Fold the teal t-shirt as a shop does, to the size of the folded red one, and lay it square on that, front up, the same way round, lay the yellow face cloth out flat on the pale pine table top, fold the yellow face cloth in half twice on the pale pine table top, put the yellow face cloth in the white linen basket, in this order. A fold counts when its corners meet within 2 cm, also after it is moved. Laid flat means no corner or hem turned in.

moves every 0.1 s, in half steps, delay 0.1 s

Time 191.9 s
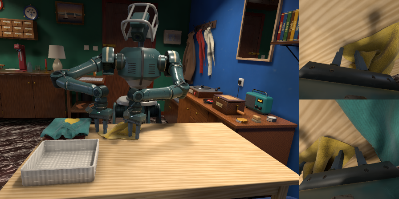C514 R442610490500600500404500527035e375546524 L487608477500600500418500557035e547552522

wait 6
L500508500
hold
L500506500
hold
hold
hold
R502506499 L498506501
R503506498500500500494 L497506502500500500494
R506506499 L496506505
R506506499501500502490 L497506504499500498495
R503506498 L497508502
R502506499500502500496 L497508502500500500495
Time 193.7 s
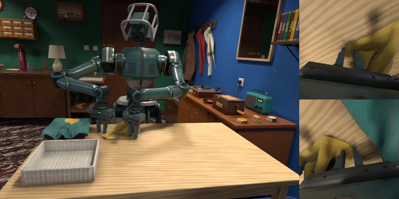C514 R443610490500600500404500527023e377547523 L486608478500600500418500557024e546552522

R503506498 L497506504
R503506498500500500494 L499506503500498500495
R506506499 L497508502
R504506500501500502496 L497506502501500497495
R504506500 L497506504
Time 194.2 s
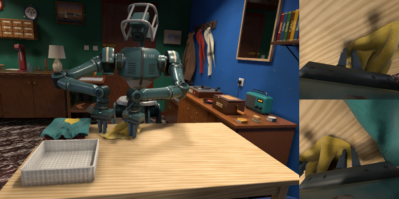C514 R445610489500600500404500527010e377547522 L484608479500600500418500557010e546552522

R503506498502500499497 L497508502500500500497
R503506498
R502506499500500500495 L497506504
hold
hold
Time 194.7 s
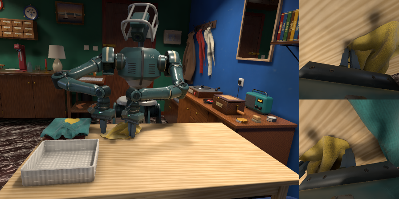C514 R446610489500600500404500527000e378548522 L484608479500600500418500557006e546552522

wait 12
L498508501
hold
hold
L500506500
hold
hold
hold
hold
hold
hold
hold
hold
hold
hold
hold
R500508500
hold
R498506501
hold
hold
hold
hold
hold
hold
hold
hold
hold
R500508500
hold
R498506501
hold
hold
hold
hold
hold
hold
hold
hold
hold
R500508500
hold
hold
R498502501
R498494501
